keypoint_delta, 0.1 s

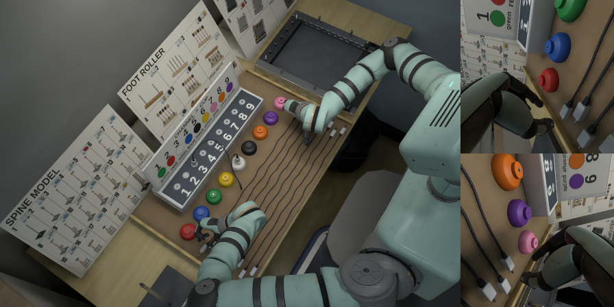R 154 1207 751, 32 82 47, -83 0 56, 12, tips 12 22 105, 13 57 105, 5 37 62. L -139 1208 315, -32 82 -47, 82 0 -57, 12, tips 13 -22 104, 13 -57 105, 6 -37 62. Base. Camera 1273, -5 90 44, 100 5 0

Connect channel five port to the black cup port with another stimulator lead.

R495527493508485520507485519t500500499i500500500m500500500 L506527506485483482479483489t500500500i500500500m500500500 B500500500
